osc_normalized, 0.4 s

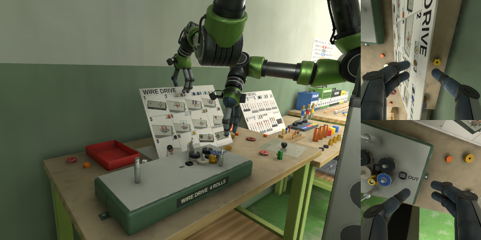R 268 -106 139, 0 0 -100, 17 -98 0, 38, tips 0 -28 146, 12 27 147, -12 27 147. L 543 -180 256, 0 0 -100, 98 -21 0, 40, tips 0 29 145, 12 -28 146, -12 -28 147. Base. Camera -65 609 360, 59 -77 -24, -79 -62 3

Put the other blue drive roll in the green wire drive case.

[0.000, 0.000, 0.000, 0.000, 0.000, 0.000, 0.40, 0.000, 0.000, 0.000, 0.000, 0.000, 0.000, 0.000, 0.000, 0.000, 0.001, -0.006, -0.001, 0.000, 0.000, 0.000, 0.44, 0.000, -0.026, 0.000, 0.000, 0.025, 0.002, 0.000, 0.030, 0.005, 0.000, 0.000, 0.000]
